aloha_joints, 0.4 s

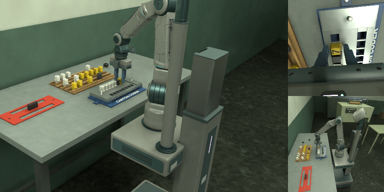R joints 71 7 57 131 -8 45 -99, 386 -99 54, 1 0 -100, -100 -1 -1, 36. Torso joints 430. Base. Camera -621 1141 723, 51 -75 -43, -81 -59 7
[1.246, 0.124, 0.999, 2.282, -0.139, 0.791, -1.728, 0.32, 0.430, 0.000, 0.000, 0.000]

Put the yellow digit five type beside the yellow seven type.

[1.182, 0.102, 1.038, 2.188, -0.107, 0.897, -1.657, 0.32, 0.430, 0.000, 0.000, 0.001]
